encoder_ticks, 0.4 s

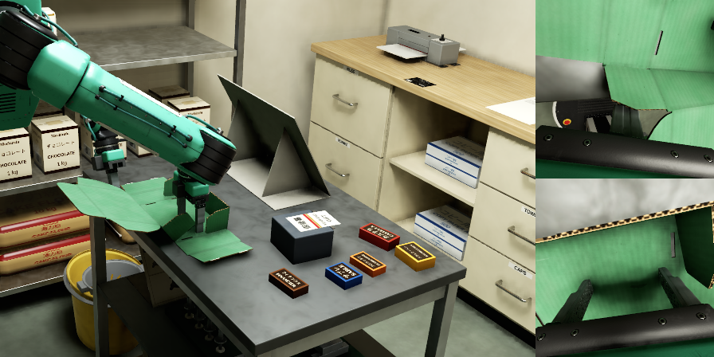R joints 56 19 -93 82 -121 72 70, 530 -41 855, 0 0 -100, -2 -100 0, 90. L joints 60 48 -111 108 -116 35 66, 409 153 866, 0 -42 -91, -1 -91 42, 0. Torso joints 842. Base. Camera -281 -1531 1763, 52 74 -42, 83 -55 6
2684,2263,984,2979,670,2870,2847,90,2731,2597,791,3278,727,2448,2800,0,842,0,0,2048

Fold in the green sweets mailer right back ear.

2673,2258,980,2956,664,2850,2837,90,2774,2593,803,3239,843,2464,2707,0,840,0,0,2048
